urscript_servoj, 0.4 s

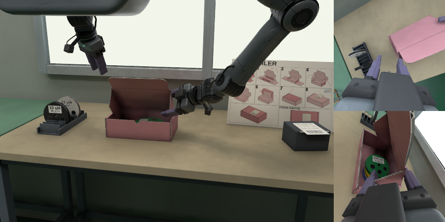R joints 61 47 -122 93 23 11 10, 466 -97 975, 40 83 -39, 70 -1 71, 71. L joints 88 42 -104 130 -72 -36 139, 422 151 1112, 43 -7 -90, -53 -83 -19, 45. Torso joints 608. Base. Camera -644 -338 1285, 94 20 -28, 21 -98 0
servoj([1.0647, 0.8273, -2.1294, 1.6265, 0.4063, 0.1970, 0.1704]) # right
rq_move(63) # right
servoj([1.5344, 0.7416, -1.8110, 2.2704, -1.2630, -0.6303, 2.4250]) # left
rq_move(133) # left
set_torso([0.608])
set_base([0.000, 0.000, 0.0000])

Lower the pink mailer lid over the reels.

servoj([1.0730, 0.8293, -2.1366, 1.6391, 0.3972, 0.1789, 0.1521]) # right
rq_move(90) # right
servoj([1.7105, 0.4567, -1.9063, 2.1077, -1.2387, -0.3609, 2.0758]) # left
rq_move(117) # left
set_torso([0.606])
